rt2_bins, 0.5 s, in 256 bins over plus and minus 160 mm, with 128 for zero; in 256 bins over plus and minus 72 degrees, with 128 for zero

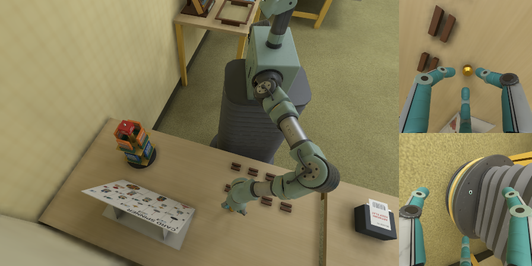R -79 -313 407, -12 48 -87, 42 82 39, 142, tips 0 -82 147, 71 41 147, -71 41 147. L 137 563 797, 0 0 -100, -71 71 0, 45, tips 0 30 147, 26 -15 147, -26 -15 147. Base. Camera 270 813 1820, 5 -53 -85, -100 -7 -1

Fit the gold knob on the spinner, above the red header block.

0 128 128 128 128 128 128 0 128 128 128 128 128 128 128 128 128 129 131 115 128 128 128 175 128 128 128 128 128 128 128 128 128 128 128 128
